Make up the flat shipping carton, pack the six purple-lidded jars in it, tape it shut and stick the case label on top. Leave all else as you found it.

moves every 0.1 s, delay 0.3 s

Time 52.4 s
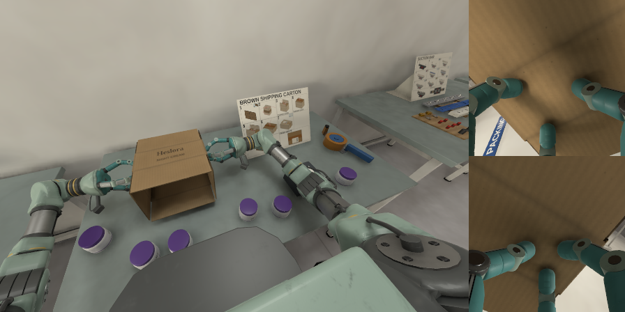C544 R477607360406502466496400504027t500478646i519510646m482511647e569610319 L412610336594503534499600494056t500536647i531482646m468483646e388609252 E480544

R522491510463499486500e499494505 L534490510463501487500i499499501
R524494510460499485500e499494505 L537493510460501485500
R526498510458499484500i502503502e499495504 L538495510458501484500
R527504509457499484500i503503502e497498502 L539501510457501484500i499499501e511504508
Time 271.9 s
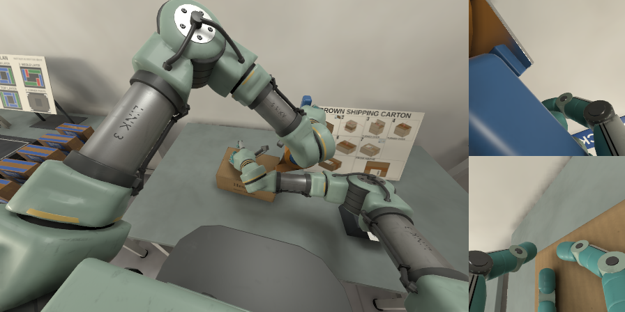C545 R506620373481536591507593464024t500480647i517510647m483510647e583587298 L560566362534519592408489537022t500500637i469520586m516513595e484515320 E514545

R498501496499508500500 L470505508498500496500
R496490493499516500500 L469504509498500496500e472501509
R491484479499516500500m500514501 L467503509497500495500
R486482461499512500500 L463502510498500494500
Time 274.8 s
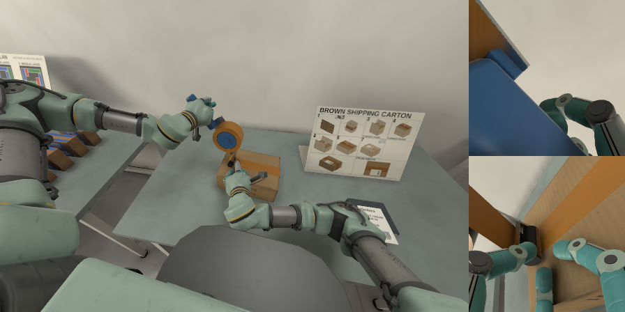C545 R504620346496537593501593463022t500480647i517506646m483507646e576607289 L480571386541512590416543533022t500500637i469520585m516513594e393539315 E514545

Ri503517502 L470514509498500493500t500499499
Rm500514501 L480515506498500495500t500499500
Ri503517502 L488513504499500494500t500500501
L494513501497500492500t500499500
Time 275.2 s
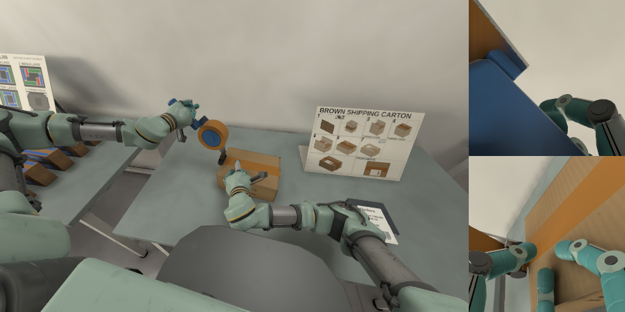C545 R504620346496537593501593463023t500480647i518508647m482509647e576607289 L464575391543510590423555531022t500500636i469520585m516513594e382546305 E514545

Rm501514501 L497511501495499487500t500498498
Ri503517501 L499506500492499482500
L499502500490499477500t500497498
L498500500489499476500t500497498
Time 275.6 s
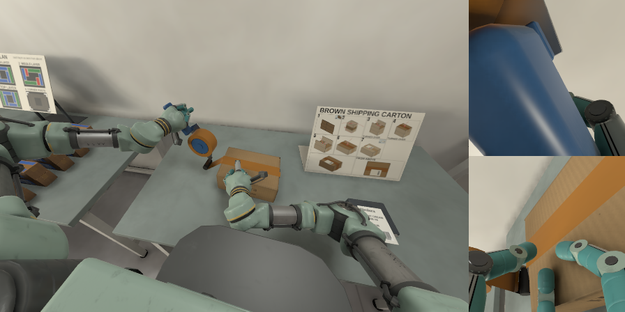C545 R504620346496537593501593463024t500480647i517509647m482509647e576607289 L459581392544509590426560530023t500501637i468520585m515512593e379550302 E514545

Ri503517502 L498499500491499481500
L499498500494500488500
Ri503518502 L501498499497500494500t500498500
hold
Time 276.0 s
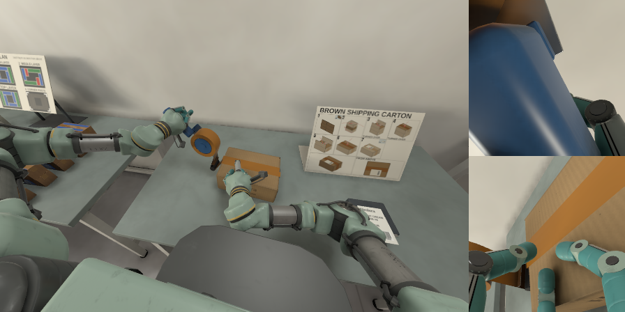C545 R504620346496537593501593463024t500480647i517509646m482510647e576607289 L458583393544507589440576524022t500500635i468520585m515513593e378554302 E514545

L502498499
Rm502513501
hold
L502498499498500496500
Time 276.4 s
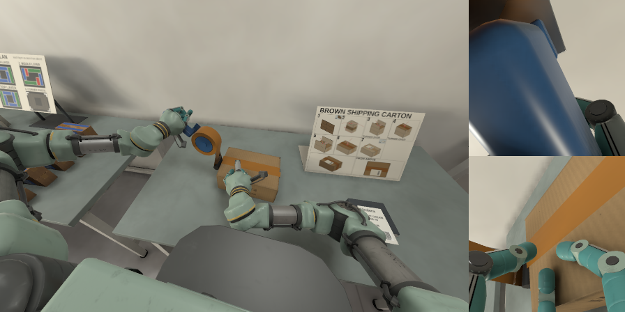C545 R504620346496537593501593463024t500480647i517510647m482510647e576607289 L458583393545506589447582521022t500500636i468520585m515513593e378555301 E514545

L502497499497499494500m479483432e501498502
Lt500498500
L502497499
Ri502518501m502513500 Lt500498500
Lt500496499
hold
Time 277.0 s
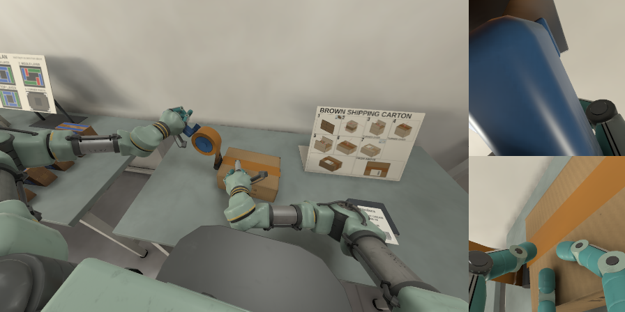C545 R504620346496537593501593463024t500480647i518510647m483510647e576607289 L457583393545506589448583521022t500500636i468520585m515513593e378555301 E514545

Lt500494498
L502498499497500496500t500494498
L500503500496500493500
Ri502518501 L497510500495499490500t500494497
L495519501495499488500t500493497
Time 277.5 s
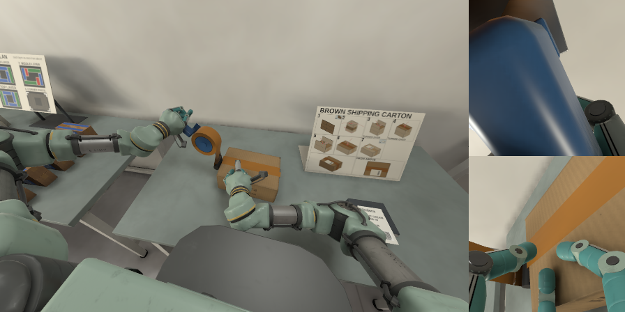C545 R504620346496537593501593463024t500480647i517510647m483510647e576607289 L457582393545506589448583521023t500502639i468520585m515512593e378555301 E514545

L494524501495499488500
L496525501t500493497
L499522499
L503513498498499498500t500492496
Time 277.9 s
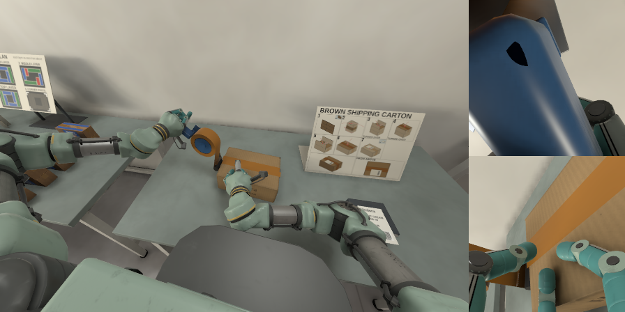C545 R504620346496537593501593463024t500480647i517510647m483510647e576607289 L456586393546505589453586520023t500501639i468520585m515512593e378557300 E514545

Rm502512501 L504502498501498505500
Ri501518502 L502489499503499511500t500492496e501490502
L497478501505499516500m479483433e498482499
L490467504506499519500
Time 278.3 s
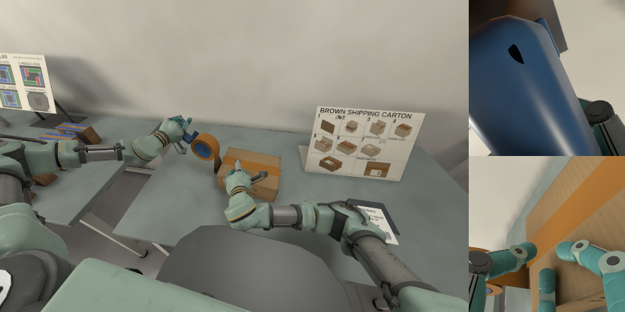C545 R504620346496537593501593463024t500480647i517510646m483510647e577607289 L455593393546505588455587519022t500500638i468520585m515512593e378561300 E514545

L484459505506499521500
L480451506506499522500t500495497
L481446506505500521500
Rm503511500 L486456504503500516500t500497498
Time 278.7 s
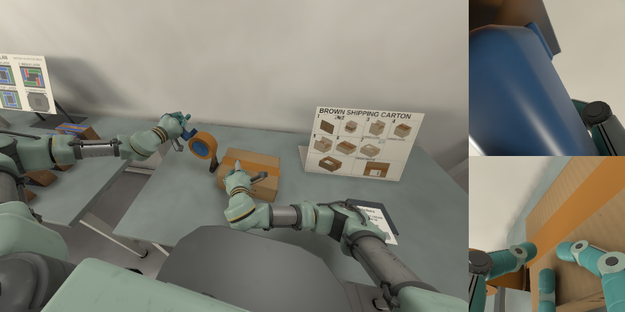C545 R504620346496537593501593463024t500480647i517510647m482511647e576607289 L453587394545507589440576524024t500497637i468520585m515512593e377557300 E514545

Ri501518501 L493472502t500496497
Rm504511500 Lt500497499m479483433
L500495500t500497500i550469431
Ri501518500 Lt500498500
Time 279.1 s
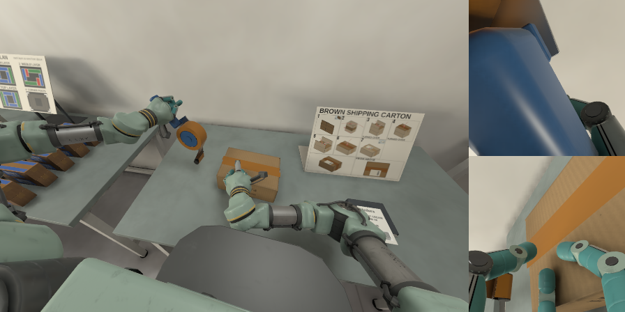C545 R504620346496537593501593463024t500480647i517510647m482510647e576607289 L447573396542510590425560528024t500498637i468520585m515512593e374549296 E514545

Lt500498499
hold
hold
Rm504511499 L514492496499500501500t500498499
R502512498 L528484493
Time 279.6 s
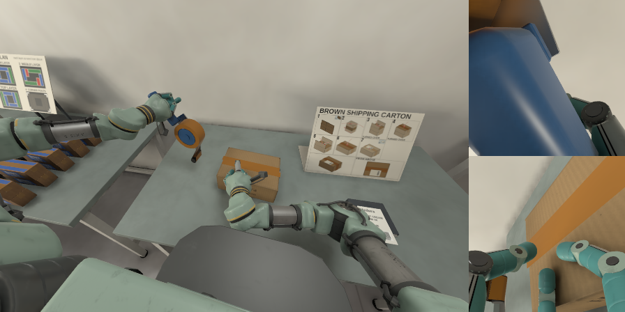C545 R504620346496537593501593463024t500480647i517510646m482510647e576607289 L447572396542511590424559528022t500500638i468520585m515512593e374548295 E514545

R502513498 L545475489500500503500
Rm504511500 L556470487500500504500
L562467485500500505500t500497498
Ri501518502 L565466484500500505500
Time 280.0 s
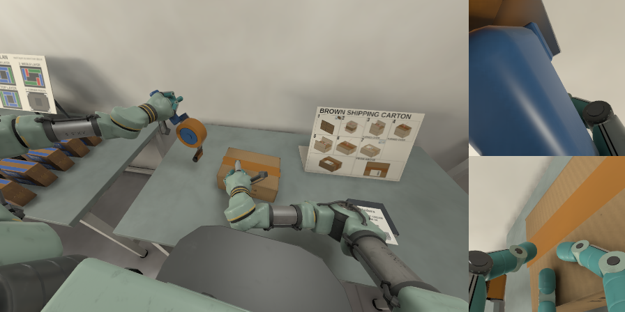C545 R504620346496537593501593463024t500480647i517510646m483510646e577607289 L451569395542511590424558528022t500500638i468520585m515512593e375547296 E514545

L565466483499500506500i549468431
Rm504511501 L566465483500500507500t500497499
L566465483500500507500t500497499e551456529
L566465483500500508500
